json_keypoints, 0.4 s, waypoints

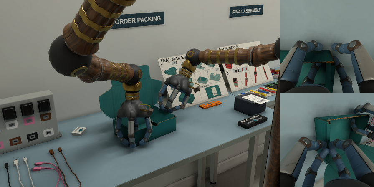R 679 -122 83, -1 58 -81, 63 63 45, 11, tips 0 -15 175, 15 3 177, 3 15 176, -9 1 170. L 588 106 25, -16 10 -98, -79 58 19, 42, tips 0 31 179, 31 0 179, 0 -30 178, -30 0 179. Base. Camera -293 558 590, 82 -46 -34, -50 -87 -4
{"right": {"points": [679.6, -191.9, 180.2, 669.0, -131.6, 75.8, 688.6, -112.1, 89.7], "thumb": [0.0, -15.1, 174.8], "index": [14.9, 3.3, 176.6], "middle": [2.6, 15.4, 176.0], "ring": [-8.5, 1.4, 170.0]}, "left": {"points": [607.6, 93.9, 143.0, 563.6, 124.3, 31.2, 612.9, 88.4, 19.3], "thumb": [0.0, 31.3, 179.1], "index": [30.7, 0.5, 178.8], "middle": [-0.2, -30.4, 178.2], "ring": [-30.5, 0.4, 179.1]}, "base": [0.0, 0.0, 0.000]}

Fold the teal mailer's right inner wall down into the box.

{"right": {"points": [678.9, -187.7, 173.0, 670.8, -125.2, 70.4, 683.4, -112.4, 79.2], "thumb": [0.0, -11.0, 172.7], "index": [-1.7, 0.3, 167.3], "middle": [0.4, 2.2, 167.8], "ring": [-6.2, 0.3, 169.9]}, "left": {"points": [608.4, 92.5, 134.4, 549.0, 133.9, 27.0, 625.6, 77.5, 6.9], "thumb": [0.0, 31.8, 178.9], "index": [30.8, 0.4, 178.7], "middle": [3.1, -65.3, 187.0], "ring": [-30.6, 0.4, 179.1]}, "base": [-0.2, 0.0, 0.000]}
